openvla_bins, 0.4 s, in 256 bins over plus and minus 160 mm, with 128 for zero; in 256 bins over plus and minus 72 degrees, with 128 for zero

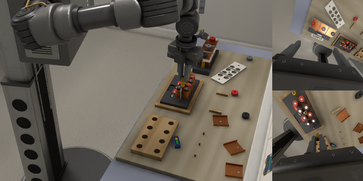R 162 -47 1371, 0 81 59, 80 35 -48, 12. L 261 -345 1582, 1 80 60, -16 59 -79, 110. Base. Camera 949, -1 -80 -60

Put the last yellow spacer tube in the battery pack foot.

127 131 144 129 128 128 21 128 128 128 128 128 128 255 128 128 128
